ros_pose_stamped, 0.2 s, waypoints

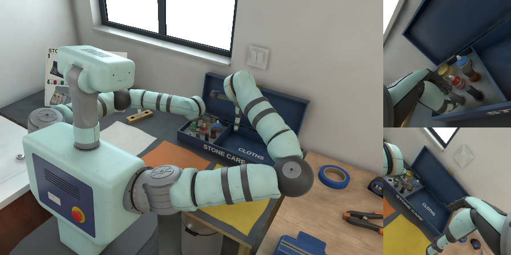R 460 -266 286, 0 0 -100, 100 0 0, 81, tips 13 -10 103, 18 89 104, 3 90 105. L 588 -26 82, 5 1 -100, -90 -42 -5, 23, tips 13 -22 104, 17 -57 105, 4 -57 105. Base. Camera -350 -564 849, 70 43 -57, 54 -84 3
right_pose: {position: {x: 0.4603, y: -0.2665, z: 0.2863}, orientation: {x: -0.707, y: -0.707, z: -0.002, w: 0.001}}
right_gripper: {position: 0.0806}
right_thumb: {thumb_x: 0.0126, thumb_y: -0.0104, thumb_z: 0.1033}
right_index: {index_x: 0.0178, index_y: 0.0890, index_z: 0.1043}
right_middle: {middle_x: 0.0034, middle_y: 0.0896, middle_z: 0.1053}
left_pose: {position: {x: 0.5882, y: -0.0263, z: 0.0820}, orientation: {x: -0.843, y: 0.537, z: -0.017, w: 0.017}}
left_gripper: {position: 0.0226}
left_thumb: {thumb_x: 0.0127, thumb_y: -0.0216, thumb_z: 0.1044}
left_index: {index_x: 0.0173, index_y: -0.0569, index_z: 0.1052}
left_middle: {middle_x: 0.0038, middle_y: -0.0567, middle_z: 0.1049}
base: {forward: 0.0000, left: 0.0000, turn_left: 0.000}

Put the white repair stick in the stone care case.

right_pose: {position: {x: 0.4601, y: -0.2667, z: 0.2864}, orientation: {x: -0.707, y: -0.707, z: 0.000, w: 0.001}}
left_pose: {position: {x: 0.5877, y: -0.0184, z: 0.1113}, orientation: {x: -0.844, y: 0.537, z: -0.015, w: 0.014}}
left_gripper: {position: 0.0224}
left_thumb: {thumb_x: 0.0128, thumb_y: -0.0213, thumb_z: 0.1044}
left_index: {index_x: 0.0172, index_y: -0.0570, index_z: 0.1052}
left_middle: {middle_x: 0.0038, middle_y: -0.0577, middle_z: 0.1049}
base: {forward: 0.0005, left: 0.0004, turn_left: 0.000}
